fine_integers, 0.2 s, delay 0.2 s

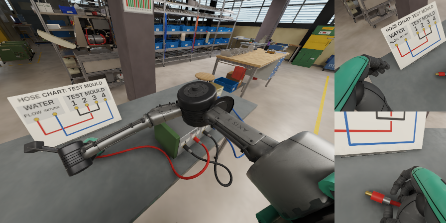R 468 174 874, 10 39 -92, 95 -31 -3, 12, tips 17 27 106, 17 66 108, 7 43 74, -10 40 66, -22 40 59. L 358 422 1128, 4 -39 -92, -100 -10 -1, 96, tips 15 12 123, 21 -106 124, 4 -106 126, -13 -106 122, -28 -105 102. Base. Camera 136 -31 1314, 73 -29 -62, -34 -94 4
46782,17363,87397,-23090,-16591,-4619,1241,1700,2728,10586,1742,6589,10795,669,4348,7387,-1000,4022,6594,-2184,3953,5907,35825,42217,112765,21085,-19130,4301,9600,1467,1203,12289,2116,-10584,12393,359,-10630,12554,-1281,-10635,12152,-2804,-10457,10209,0,0,0

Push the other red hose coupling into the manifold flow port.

47861,17721,84523,-23011,-16679,-4586,1233,1695,2732,10585,1751,6641,10810,669,4352,7400,-1004,4011,6584,-2159,3959,5872,35852,42198,112756,21084,-19129,4296,9600,1466,1228,12346,2108,-10616,12468,366,-10566,12542,-1273,-10588,12147,-2804,-10473,10220,-1,0,-1
